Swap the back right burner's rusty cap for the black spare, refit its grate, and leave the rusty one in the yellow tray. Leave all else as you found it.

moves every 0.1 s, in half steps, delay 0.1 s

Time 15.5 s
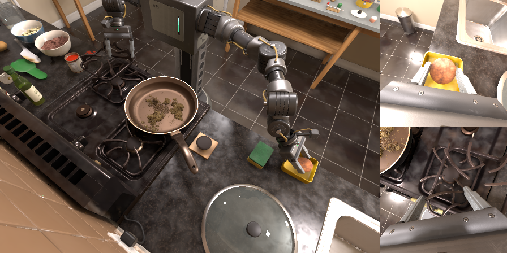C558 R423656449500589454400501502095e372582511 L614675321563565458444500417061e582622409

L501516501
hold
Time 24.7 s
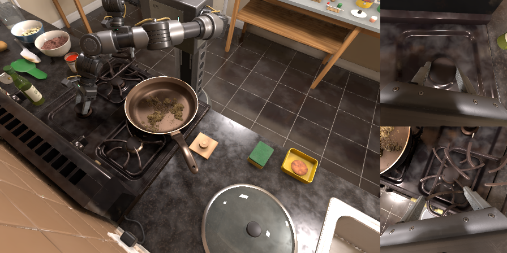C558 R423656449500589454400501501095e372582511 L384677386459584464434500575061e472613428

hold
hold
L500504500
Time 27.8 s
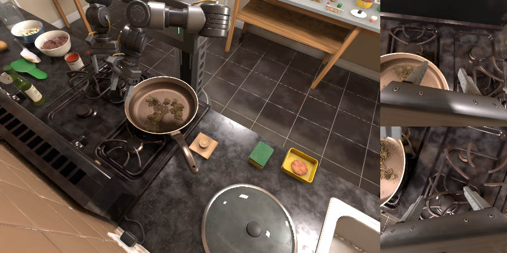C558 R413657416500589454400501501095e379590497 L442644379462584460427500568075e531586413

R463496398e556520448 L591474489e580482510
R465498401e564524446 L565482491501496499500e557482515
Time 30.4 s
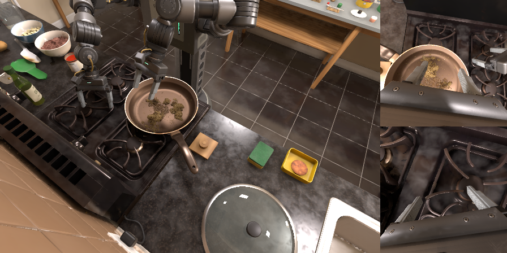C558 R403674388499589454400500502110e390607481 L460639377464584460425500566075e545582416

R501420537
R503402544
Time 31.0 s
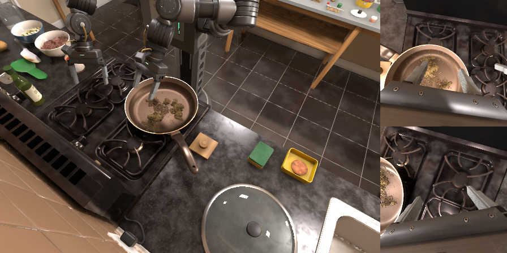C558 R403647400499588453400500502110e387590492 L460639378464584460425500566075e545582416

R500486506
hold
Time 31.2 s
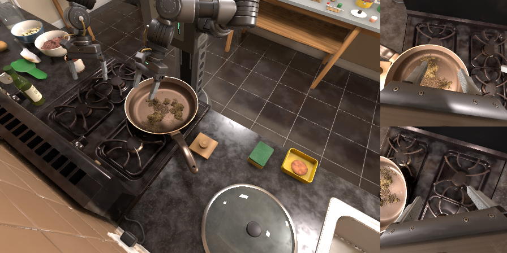C558 R403645401499588453400500502110e387589492 L460639377464584460425500566075e545582416

R500498500
R500498500
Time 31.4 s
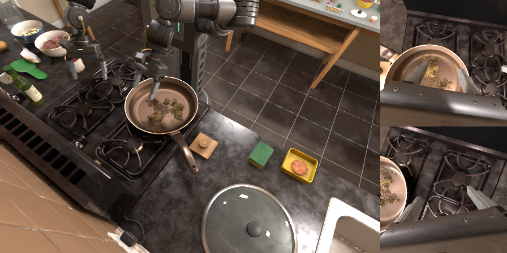C558 R403645401499589454400500502110e387589493 L460639377464584460425500566075e545582416

hold
hold
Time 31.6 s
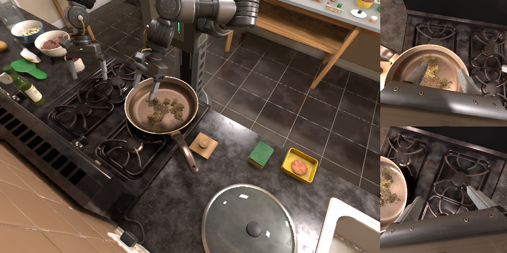C558 R403645401499589454400500502110e388589493 L460639377464584460425500566075e545582416

hold
hold
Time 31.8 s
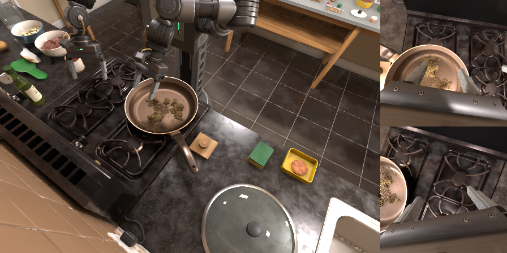C558 R403645401499589454400500502110e388589492 L460639377464584460425500566075e545582416

hold
hold
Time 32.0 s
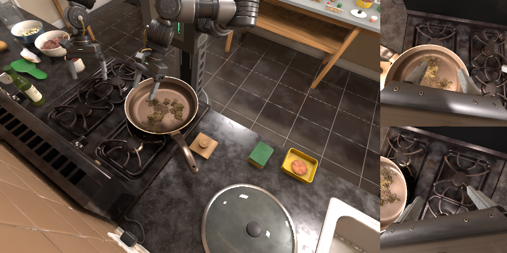C558 R403645401499589454400500502110e388589492 L460639377464584460425500566075e545582416

hold
hold
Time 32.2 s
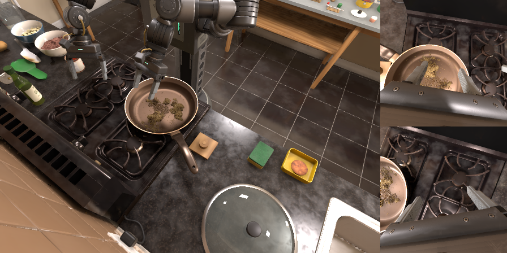C558 R403645401499589454400500502110e388589492 L460639377464584460425500566075e545582416

done
